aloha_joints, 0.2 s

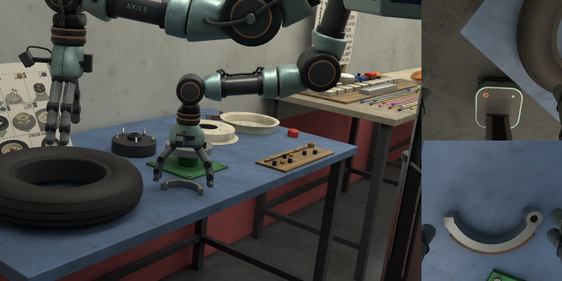R joints 2 7 79 7 -81 10, 418 -286 38, 0 0 -100, 98 -19 0, 122, tips 0 -70 146, 12 69 147, -12 68 147. L joints 50 -15 45 -10 -96 101, 638 92 256, 0 0 -100, 0 -100 0, 126, tips 0 75 145, 12 -74 147, -12 -74 147. Torso joints 880. Base. Camera 426 1082 528, -5 -96 -27, -100 3 9
[0.864, -0.260, 0.789, -0.169, -1.669, 1.755, 1.00, 0.000, 0.075, 0.145, 0.012, -0.074, 0.147, -0.012, -0.074, 0.147, 0.028, 0.116, 1.387, 0.116, -1.418, 0.167, 0.96, 0.000, -0.070, 0.146, 0.012, 0.069, 0.147, -0.012, 0.068, 0.147, 0.880, 0.000, 0.000, 0.000]

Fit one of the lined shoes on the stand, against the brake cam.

[0.864, -0.260, 0.790, -0.169, -1.669, 1.755, 1.00, 0.000, 0.075, 0.145, 0.012, -0.074, 0.147, -0.012, -0.074, 0.147, 0.036, 0.113, 1.341, 0.114, -1.379, 0.162, 0.96, 0.000, -0.070, 0.146, 0.012, 0.069, 0.147, -0.012, 0.068, 0.147, 0.880, 0.000, 0.000, 0.000]
